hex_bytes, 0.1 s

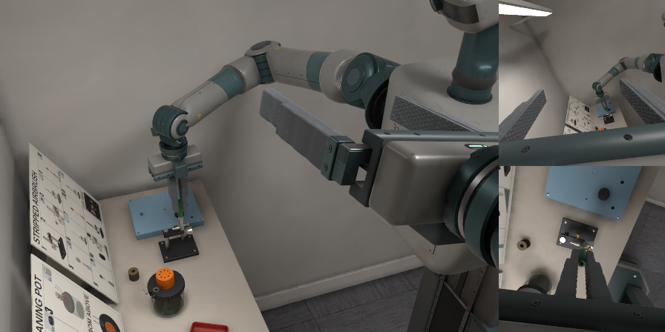R -187 919 1091, 0 100 0, 88 0 47, 12. L 82 236 413, -39 16 91, 91 24 34, 128. Base. Camera 1078, 0 59 81, 100 0 0

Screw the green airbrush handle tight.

8008008007FF7FF846FFF800800800800800800000800800800
